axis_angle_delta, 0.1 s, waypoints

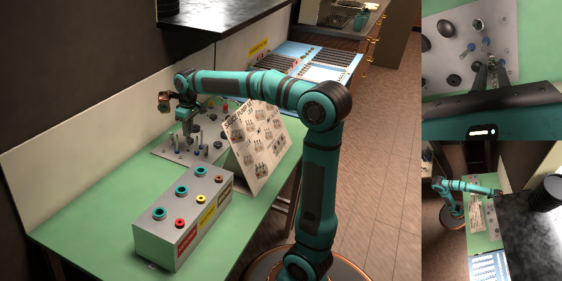R 657 -131 910, 0 0 -100, -1 100 0, 22. Base. Camera -27 892 1666, 41 -73 -54, -86 -51 3

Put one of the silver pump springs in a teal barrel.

position: -3.0 6.6 4.5; rotation: 0.70 -0.43 -0.57 0.1; gripper: 0.0
base: 0.0 0.0 0.0
